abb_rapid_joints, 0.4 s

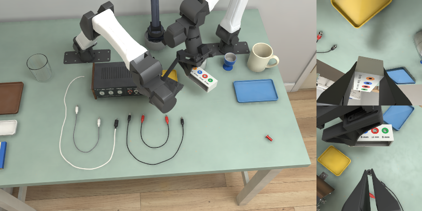R joints 36 37 63 75 55 77, 337 64 143, -28 51 -81, 67 71 21, 10. L joints 55 -8 117 68 119 93, 241 119 102, 42 23 -88, -61 78 -9, 47. Camera 926 -44 998, -51 3 -86, 7 100 -1
T_ROB_R: MoveAbsJ [35.9,37.3,62.6,75.3,54.8,77.3], vmax, fine, tool0;
T_ROB_R: g_MoveTo 9.7;
T_ROB_L: MoveAbsJ [54.6,-8.2,116.7,67.7,118.6,93.1], vmax, fine, tool0;
T_ROB_L: g_MoveTo 47.1;

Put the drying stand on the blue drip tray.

T_ROB_R: MoveAbsJ [37.8,40.6,59.4,75.1,46.2,89.8], vmax, fine, tool0;
T_ROB_R: g_MoveTo 5.8;
T_ROB_L: MoveAbsJ [59.2,-4.4,115.1,63.4,119.1,90.1], vmax, fine, tool0;
T_ROB_L: g_MoveTo 43.5;
